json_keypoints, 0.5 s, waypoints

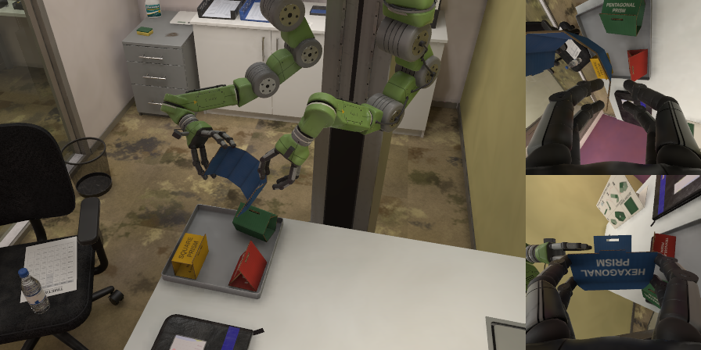R 474 -182 322, 30 90 -31, 34 -40 -85, 113, tips 19 -65 147, 18 64 148, -18 64 148, -18 -65 147. L 471 11 336, 34 -40 -85, -4 90 -44, 27, tips 18 21 146, 18 -21 147, -18 -21 146, -18 23 146. Base. Camera 1363 602 1250, -63 -44 -64, -55 83 -2
{"right": {"points": [437.5, -290.2, 358.8, 451.1, -155.1, 378.1, 496.3, -208.9, 265.3], "thumb": [19.0, -65.1, 147.2], "index": [18.4, 63.9, 147.6], "middle": [-18.4, 63.9, 147.5], "ring": [-18.4, -64.6, 147.0]}, "left": {"points": [430.2, 59.0, 438.3, 470.1, 32.4, 325.9, 472.0, -9.7, 346.2], "thumb": [18.4, 21.3, 146.4], "index": [18.4, -21.5, 146.5], "middle": [-18.4, -21.3, 146.4], "ring": [-18.4, 22.7, 146.2]}, "base": [0.0, 0.0, 0.000]}

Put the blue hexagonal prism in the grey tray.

{"right": {"points": [438.3, -290.7, 358.4, 454.2, -158.5, 371.5, 494.3, -206.2, 271.2], "thumb": [18.0, -41.1, 150.2], "index": [18.4, 21.9, 148.6], "middle": [-19.4, 22.0, 148.5], "ring": [-18.4, -16.6, 147.0]}, "left": {"points": [454.4, 35.7, 407.2, 496.2, 3.8, 298.0, 493.9, -27.2, 311.4], "thumb": [18.4, 13.7, 145.4], "index": [18.4, -11.5, 144.6], "middle": [-18.4, -12.0, 144.4], "ring": [-18.4, 14.5, 145.2]}, "base": [0.1, 0.0, 0.000]}
